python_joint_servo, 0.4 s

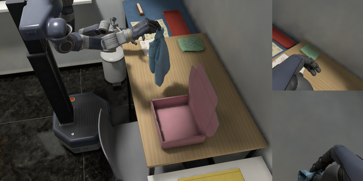R joints -22 61 56 119 21 -84 -49, 558 -274 1271, 88 12 -47, 46 7 88, 0, tips 13 38 124, 25 49 125, 6 53 126, -10 43 56, -22 42 51. L joints -80 9 50 112 -22 -44 91, 511 -41 1021, 53 -77 -34, -82 -57 0, 52, tips 15 -13 124, 23 -80 126, 6 -81 126, -10 -40 66, -22 -39 60. Torso joints 601. Base. Camera 296 -1223 1996, 10 62 -78, 98 -17 -1
right.servo_j([-0.385, 1.069, 0.979, 2.072, 0.374, -1.466, -0.861])
right.gripper.move(0.000)
right.move_thumb(0.013, 0.038, 0.124)
right.move_index(0.025, 0.049, 0.125)
right.move_middle(0.006, 0.053, 0.126)
right.move_ring(-0.010, 0.043, 0.056)
right.move_little(-0.022, 0.042, 0.051)
left.servo_j([-1.404, 0.161, 0.878, 1.949, -0.388, -0.771, 1.584])
left.gripper.move(0.052)
left.move_thumb(0.015, -0.013, 0.124)
left.move_index(0.023, -0.080, 0.126)
left.move_middle(0.006, -0.081, 0.126)
left.move_ring(-0.010, -0.040, 0.066)
left.move_little(-0.022, -0.039, 0.060)
torso.move(0.601)
base.move(0.000, 0.000, 0.000)

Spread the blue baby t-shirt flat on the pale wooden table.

right.move_thumb(0.021, 0.080, 0.100)
right.move_index(0.016, 0.027, 0.113)
right.move_middle(0.005, 0.032, 0.112)
right.move_little(-0.021, 0.041, 0.051)
left.servo_j([-1.409, 0.158, 0.877, 1.948, -0.394, -0.771, 1.593])
left.move_thumb(0.015, -0.014, 0.124)
left.move_index(0.024, -0.080, 0.126)
left.move_little(-0.021, -0.039, 0.059)
